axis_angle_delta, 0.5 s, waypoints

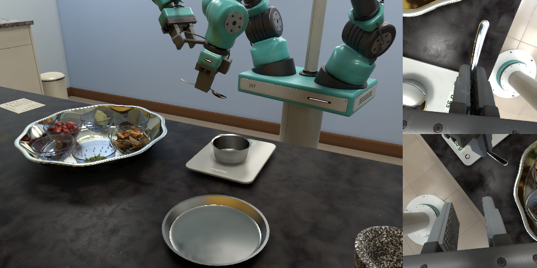R 576 -135 256, 18 63 -76, 96 -27 0, 33. L 643 -12 164, 9 -33 -94, -92 -39 5, 5. Camera 1319 566 419, -69 -60 -41, -65 76 0

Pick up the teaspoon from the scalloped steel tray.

right position: 4.1 5.7 -1.6; rotation: 0.44 -0.80 -0.41 0.1
left position: -0.8 1.1 1.3; rotation: -0.26 -0.08 -0.96 35.3; gripper: 0.0
